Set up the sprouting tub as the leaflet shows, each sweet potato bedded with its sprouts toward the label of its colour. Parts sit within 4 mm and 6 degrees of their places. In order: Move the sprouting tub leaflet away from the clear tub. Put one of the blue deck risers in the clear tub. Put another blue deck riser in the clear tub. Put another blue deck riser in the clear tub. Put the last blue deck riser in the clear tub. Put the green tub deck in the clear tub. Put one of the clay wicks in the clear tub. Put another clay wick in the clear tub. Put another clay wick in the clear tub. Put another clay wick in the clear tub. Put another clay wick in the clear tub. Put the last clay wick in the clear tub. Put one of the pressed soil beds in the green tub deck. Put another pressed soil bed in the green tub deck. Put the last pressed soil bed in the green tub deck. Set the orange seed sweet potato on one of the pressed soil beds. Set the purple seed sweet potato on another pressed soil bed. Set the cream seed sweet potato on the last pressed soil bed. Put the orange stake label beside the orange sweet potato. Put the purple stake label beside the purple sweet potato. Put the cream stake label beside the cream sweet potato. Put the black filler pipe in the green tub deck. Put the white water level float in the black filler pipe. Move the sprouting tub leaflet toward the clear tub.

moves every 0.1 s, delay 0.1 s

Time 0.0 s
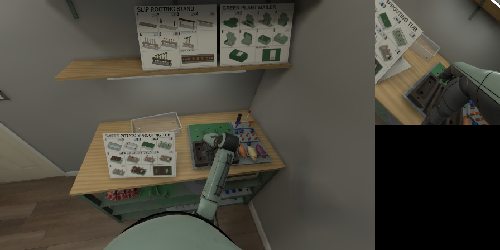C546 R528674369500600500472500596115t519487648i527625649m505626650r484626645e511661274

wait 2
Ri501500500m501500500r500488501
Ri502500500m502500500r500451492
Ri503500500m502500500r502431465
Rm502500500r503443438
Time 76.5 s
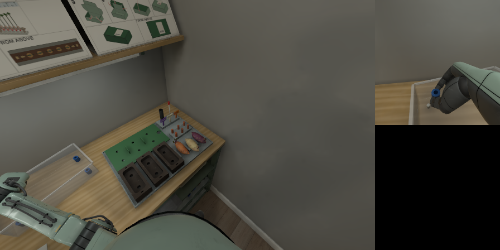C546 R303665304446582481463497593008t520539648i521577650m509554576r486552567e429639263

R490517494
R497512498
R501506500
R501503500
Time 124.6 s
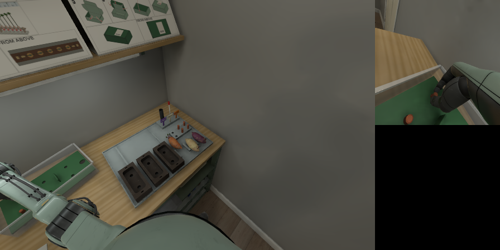C546 R306671303497600500402497517004t520540649i522571650m509554576r487552567e418623272

Rt500496500i499505500m500499503r500499503
Rm500498505r500499506
Rt500499500m499499509r500499506
R500498500r500499507
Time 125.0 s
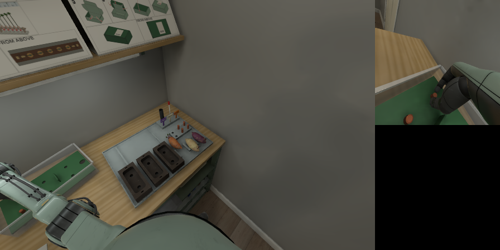C546 R306671303497600500402497517009t520536649i521575650m509553579r487551570e418623272

R500489500t500499500i500502500m500501505r500499506
R502478501m500500503r500498505
R513471507500502500500m500500503
R526470514500504500500
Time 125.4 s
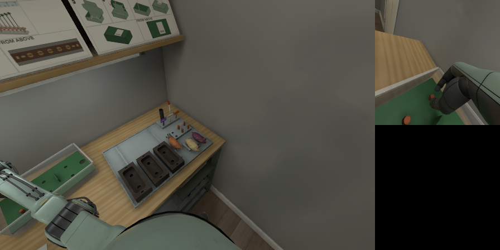C546 R306666303496600500402496517011t520535648i521578650m508553587r487549579e418623272

R536475521500505500500m500500502
R542482525499506499500
R545488526499507499500
R546492526500507499500
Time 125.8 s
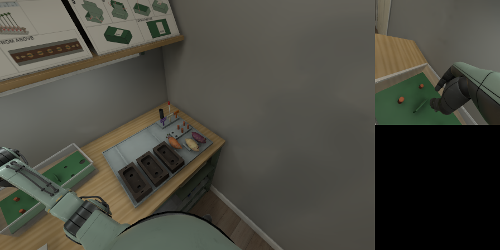C546 R320655312496600500403496524011t520535648i521578650m508552589r487548580e425631275

R547495527500507499500
R547496527499507499500
R547497527499507499500
R547498527500507499500
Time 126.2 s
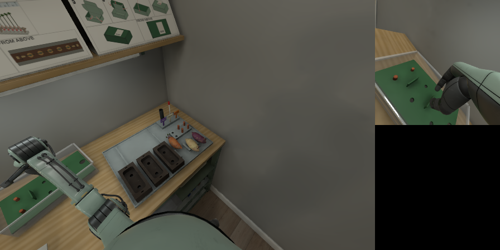C546 R341651324495600501406495535011t520535648i521578650m508552589r487548580e437640279

R547499527500507499500
R547499527500507499500
R547498527500507499500
R547499527500507499500
